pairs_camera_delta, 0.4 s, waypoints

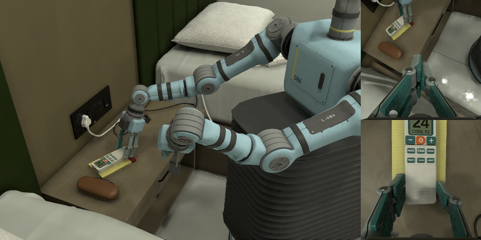R -216 112 1371, -32 87 38, -67 -49 56, 52. L -37 85 974, -23 32 92, 97 15 20, 0. Camera 1315, -1 -83 -56

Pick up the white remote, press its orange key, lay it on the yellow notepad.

R: position x=+0 y=+1 z=+1 rotation rx=+0.0 ry=+0.0 rz=-0.1 grip=+22 | L: position x=+0 y=+0 z=+0
